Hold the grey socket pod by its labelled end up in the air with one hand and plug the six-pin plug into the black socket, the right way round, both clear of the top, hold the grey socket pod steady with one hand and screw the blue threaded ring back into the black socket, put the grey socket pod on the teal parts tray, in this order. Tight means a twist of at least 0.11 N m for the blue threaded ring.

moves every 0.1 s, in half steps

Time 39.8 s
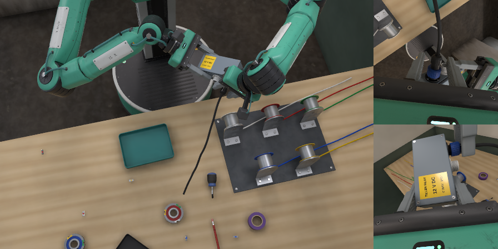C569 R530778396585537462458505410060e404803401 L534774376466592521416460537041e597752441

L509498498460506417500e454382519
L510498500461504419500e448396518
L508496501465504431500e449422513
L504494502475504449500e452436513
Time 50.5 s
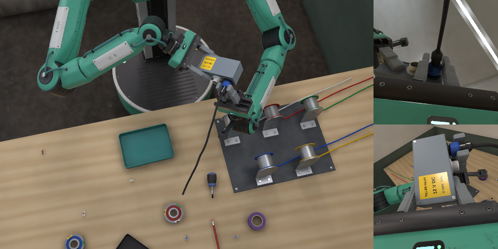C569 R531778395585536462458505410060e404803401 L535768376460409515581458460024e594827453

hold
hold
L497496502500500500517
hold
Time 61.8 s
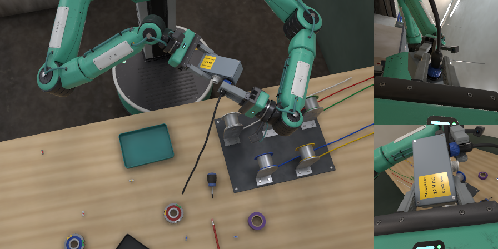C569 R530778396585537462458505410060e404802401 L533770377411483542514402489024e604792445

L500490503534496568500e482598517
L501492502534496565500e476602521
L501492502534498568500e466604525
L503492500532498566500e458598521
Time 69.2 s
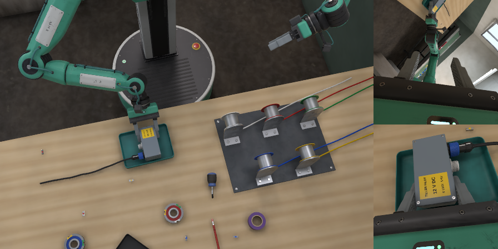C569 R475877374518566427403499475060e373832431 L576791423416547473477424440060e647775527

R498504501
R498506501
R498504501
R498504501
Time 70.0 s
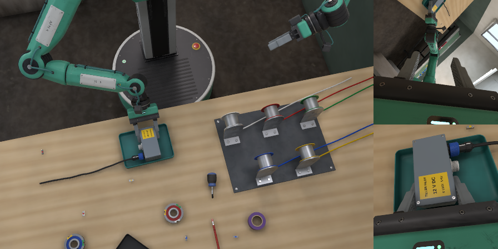C569 R475878374518566427403499475060e374833432 L576791423416547473477424440060e647775527

hold
hold
hold
R498498501500500500520
hold
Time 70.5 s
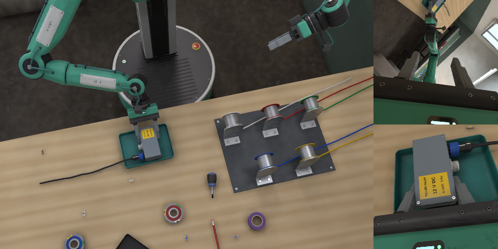C569 R475878374518566427403499475066e374833432 L576791423416547473477424440060e647775527

hold
hold
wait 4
R498492504
R498472507
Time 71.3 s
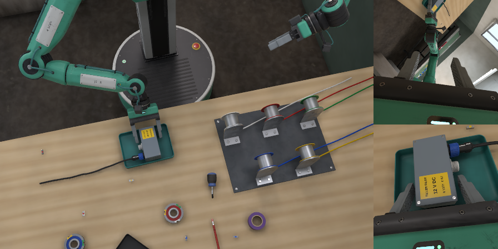C569 R475878374518566427403499475080e373833432 L576791423416547473477424440060e647775527

R497444510
R495416517
R495398522
R499392521
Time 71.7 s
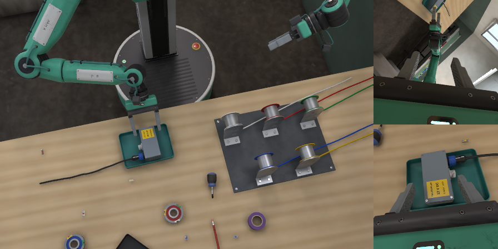C569 R474862377518566427403499475080e372828429 L576791423416547473477424440060e647775527

R500394523
R493400539
R484412551
R482430548
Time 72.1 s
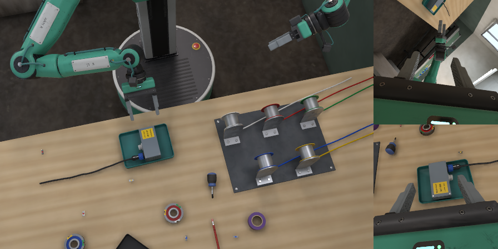C569 R473843383518566427403499475080e371822425 L576791423416547473477424440060e647775527

R486452534
R492478516
hold
hold
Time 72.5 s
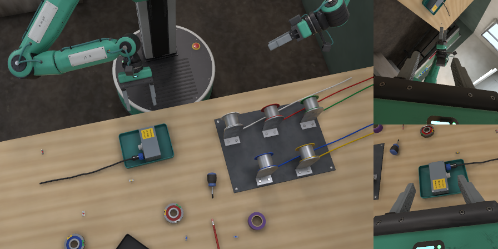C569 R471835389518566427403499475080e371820424 L576791423416547473477424440060e647775527

hold
hold
hold
hold
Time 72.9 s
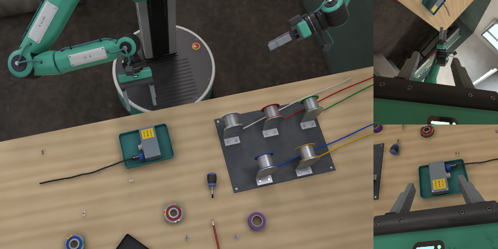C569 R471835389518566427403499475080e371820424 L576791423416547473477424440060e647775527

hold
hold
hold
hold
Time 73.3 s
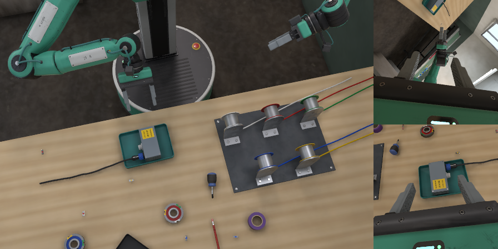C569 R471835389518566427403499475080e371820424 L576791423416547473477424440060e647775527

done
